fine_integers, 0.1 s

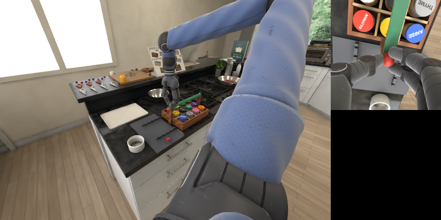R 444 -717 156, -5 2 -100, -98 17 5, 7, tips 0 -15 175, 15 14 176, -15 16 177. Base. Head -59 31. Camera 99 -85 544, 44 -73 -52, -86 -52 0
44378,-71744,15578,20009,-23826,-716,716,0,-1471,17511,1517,1363,17641,-1517,1627,17677,0,0,0,-10274,5436

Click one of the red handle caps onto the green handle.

44267,-71689,14591,20007,-23823,-738,0,0,431,16609,1517,63,17091,-1517,-171,16926,0,1,1,-10272,5436
